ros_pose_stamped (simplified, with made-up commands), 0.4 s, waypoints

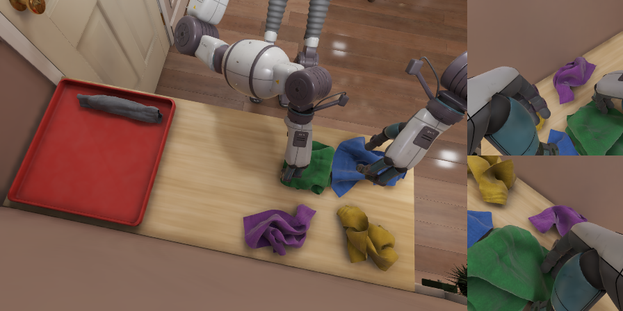R 742 -14 23, 0 0 -100, 100 1 0, 50, tips 21 23 153, 30 93 155, 6 93 155. L 749 147 163, -5 -17 -98, -98 22 1, 41, tips 21 -27 153, 30 -89 154, 6 -89 154. Base. Camera 980 -177 765, -29 -1 -96, -14 99 3
right_pose: {position: {x: 0.7423, y: -0.0136, z: 0.0232}, orientation: {x: -0.704, y: -0.710, z: 0.001, w: 0.002}}
right_gripper: {position: 0.0496}
right_thumb: {thumb_x: 0.0212, thumb_y: 0.0229, thumb_z: 0.1532}
right_index: {index_x: 0.0296, index_y: 0.0929, index_z: 0.1550}
right_middle: {middle_x: 0.0057, middle_y: 0.0929, middle_z: 0.1549}
left_pose: {position: {x: 0.7492, y: 0.1471, z: 0.1627}, orientation: {x: 0.623, y: -0.777, z: 0.053, w: 0.072}}
left_gripper: {position: 0.0414}
left_thumb: {thumb_x: 0.0212, thumb_y: -0.0274, thumb_z: 0.1529}
left_index: {index_x: 0.0301, index_y: -0.0895, index_z: 0.1545}
left_middle: {middle_x: 0.0057, middle_y: -0.0890, middle_z: 0.1544}
base: {forward: 0.0000, left: 0.0000, turn_left: 0.000}

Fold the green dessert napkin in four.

right_pose: {position: {x: 0.7425, y: -0.0136, z: 0.0160}, orientation: {x: -0.704, y: -0.710, z: 0.001, w: 0.002}}
right_gripper: {position: 0.0500}
right_thumb: {thumb_x: 0.0214, thumb_y: 0.0230, thumb_z: 0.1532}
right_index: {index_x: 0.0296, index_y: 0.0930, index_z: 0.1549}
right_middle: {middle_x: 0.0057, middle_y: 0.0923, middle_z: 0.1549}
left_gripper: {position: 0.0416}
left_thumb: {thumb_x: 0.0214, thumb_y: -0.0271, thumb_z: 0.1530}
left_index: {index_x: 0.0300, index_y: -0.0889, index_z: 0.1544}
left_middle: {middle_x: 0.0058, middle_y: -0.0882, middle_z: 0.1543}
